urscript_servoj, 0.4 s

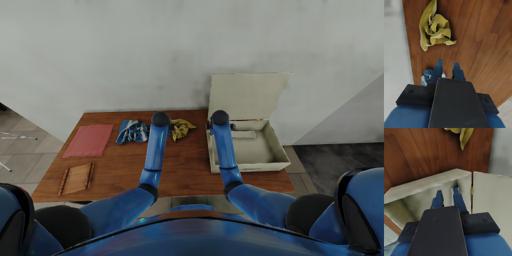R joints -11 14 114 -4 -106 -81, 555 -143 221, 38 0 -93, 93 0 38, 27. L joints -14 15 112 -5 -106 -79, 558 117 221, 38 0 -93, -93 1 -38, 27. Torso joints 740. Base. Camera 103 -4 858, 60 -2 -80, -4 -100 0
servoj([-0.1868, 0.2463, 1.9862, -0.0770, -1.8510, -1.4160]) # right
rq_move(182) # right
servoj([-0.2396, 0.2654, 1.9582, -0.0875, -1.8458, -1.3812]) # left
rq_move(181) # left
set_torso([0.740])
set_base([0.000, 0.000, 0.0000])

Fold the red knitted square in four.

servoj([-0.1878, 0.2446, 1.9906, -0.0779, -1.8527, -1.4155]) # right
servoj([-0.2397, 0.2634, 1.9628, -0.0875, -1.8473, -1.3812]) # left
set_base([0.001, 0.116, 0.0003])
